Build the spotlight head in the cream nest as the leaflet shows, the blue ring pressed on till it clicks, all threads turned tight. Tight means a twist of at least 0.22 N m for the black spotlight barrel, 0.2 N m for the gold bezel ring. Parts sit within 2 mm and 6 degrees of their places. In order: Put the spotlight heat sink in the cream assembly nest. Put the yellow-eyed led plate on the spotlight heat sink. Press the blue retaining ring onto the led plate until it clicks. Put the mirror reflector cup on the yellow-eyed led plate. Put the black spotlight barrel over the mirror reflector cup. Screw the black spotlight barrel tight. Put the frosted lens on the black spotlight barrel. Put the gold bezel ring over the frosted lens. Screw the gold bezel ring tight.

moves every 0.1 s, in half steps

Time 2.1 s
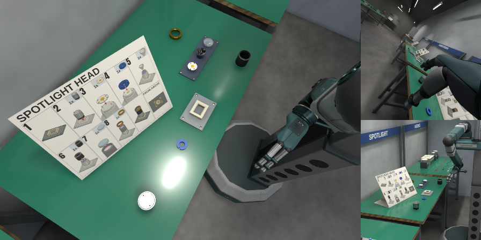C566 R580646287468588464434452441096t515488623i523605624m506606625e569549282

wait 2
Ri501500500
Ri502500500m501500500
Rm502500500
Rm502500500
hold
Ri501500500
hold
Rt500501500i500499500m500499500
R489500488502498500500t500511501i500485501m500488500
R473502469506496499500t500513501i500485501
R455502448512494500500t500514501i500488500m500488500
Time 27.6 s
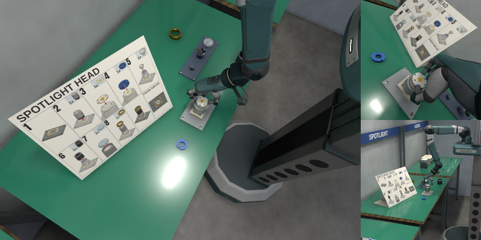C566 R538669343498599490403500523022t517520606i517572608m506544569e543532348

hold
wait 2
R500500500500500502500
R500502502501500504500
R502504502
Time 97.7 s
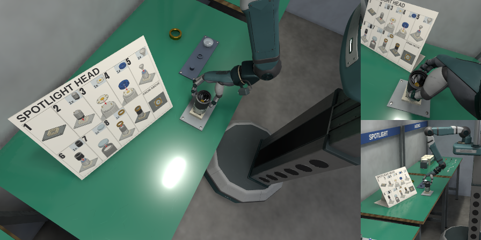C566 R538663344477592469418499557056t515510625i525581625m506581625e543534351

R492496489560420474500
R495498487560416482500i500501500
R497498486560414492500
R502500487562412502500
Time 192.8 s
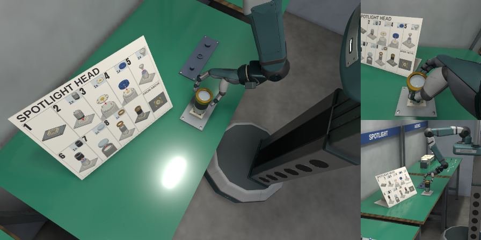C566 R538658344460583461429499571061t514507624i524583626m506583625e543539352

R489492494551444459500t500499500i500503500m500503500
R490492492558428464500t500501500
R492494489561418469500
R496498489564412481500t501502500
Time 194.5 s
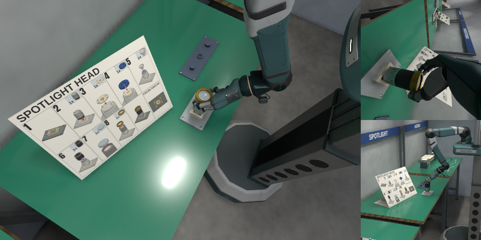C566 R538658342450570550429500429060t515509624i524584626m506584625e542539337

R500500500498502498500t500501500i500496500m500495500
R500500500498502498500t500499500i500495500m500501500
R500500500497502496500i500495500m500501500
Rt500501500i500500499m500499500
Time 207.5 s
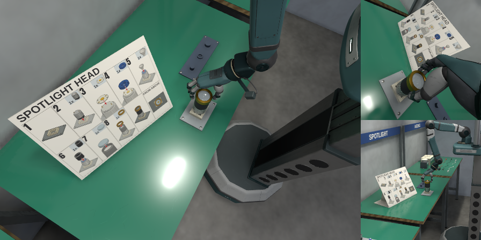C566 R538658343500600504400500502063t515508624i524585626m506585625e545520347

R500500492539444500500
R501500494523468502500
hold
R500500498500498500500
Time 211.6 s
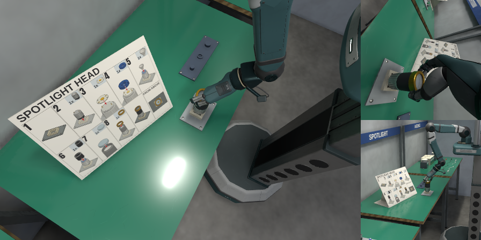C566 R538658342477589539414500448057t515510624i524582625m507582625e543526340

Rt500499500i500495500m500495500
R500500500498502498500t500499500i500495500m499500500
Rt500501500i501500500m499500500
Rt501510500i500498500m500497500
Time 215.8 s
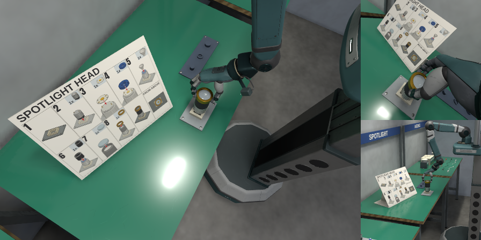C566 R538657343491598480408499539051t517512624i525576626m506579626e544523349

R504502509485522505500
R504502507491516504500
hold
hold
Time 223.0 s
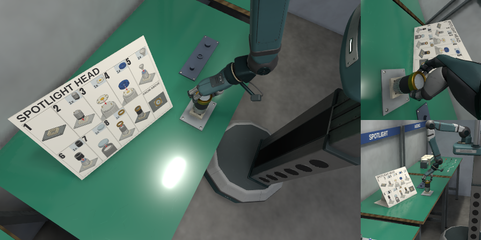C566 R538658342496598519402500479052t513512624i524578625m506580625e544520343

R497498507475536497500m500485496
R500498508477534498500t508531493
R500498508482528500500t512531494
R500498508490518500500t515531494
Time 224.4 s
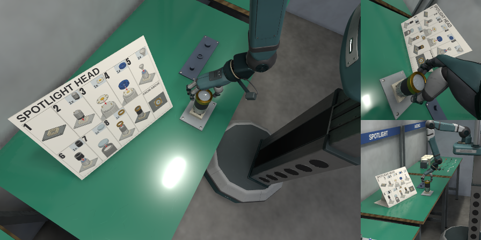C566 R537658343500600503400500504070t508504624i525587626m508589625e545519346

Rt508497501
Ri499501500
Rt502502500
R502496500t502502500
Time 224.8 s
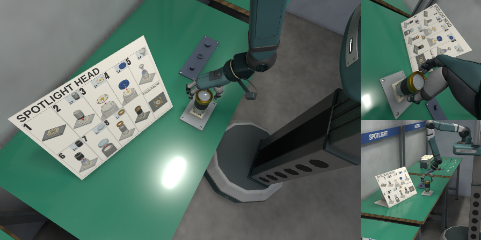C566 R537658343500600503400500504072t514503624i524590626m507590625e545519346

R500478500
R500458500
R506442499498502500500
R513436495
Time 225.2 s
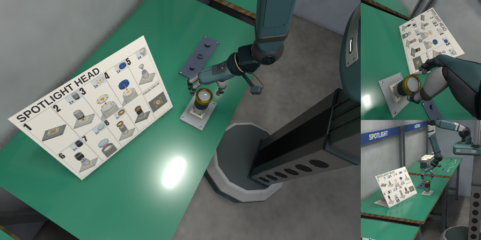C566 R538648343500600502400499505071t515504624i524590626m507590625e547511346

R517442493496502499500
R517454493
R509474496498502500500
R504490499
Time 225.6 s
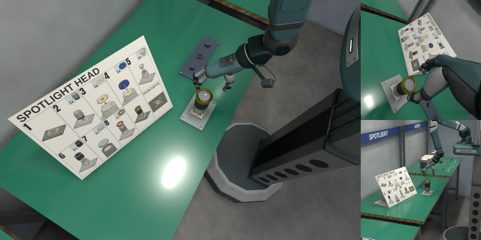C566 R541640341500600500400500506071t515504624i524590626m507590625e551501345

hold
hold
hold
hold
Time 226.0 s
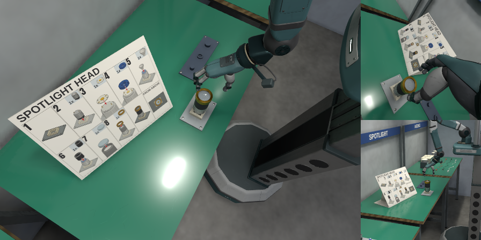C566 R541640341500600500400500506071t515504624i524590626m507590625e551501345

hold
hold
hold
hold
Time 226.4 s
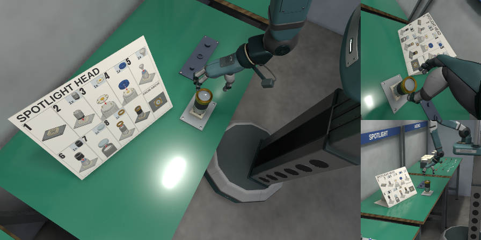C566 R541640341500600500400500506071t515504624i524590626m507590625e551501345

done
